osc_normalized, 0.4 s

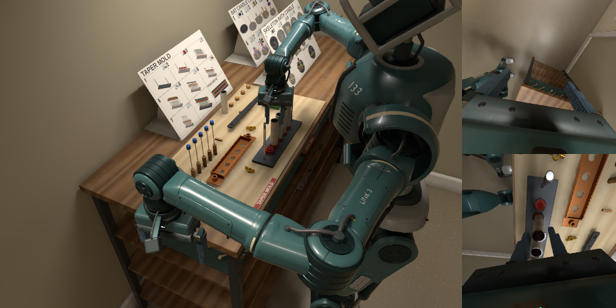R 341 -199 994, 0 0 -100, 100 9 0, 37. L 451 449 1108, 0 0 -100, 100 -8 0, 110. Base. Camera 202 853 1742, 21 -73 -65, -97 -23 -5

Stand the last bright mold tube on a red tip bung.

[0.324, -0.273, 0.218, 0.000, 0.000, 0.000, 0.26, 0.000, 0.000, 0.000, 0.000, 0.000, 0.000, -1.00, 0.000, 0.000, 0.000]
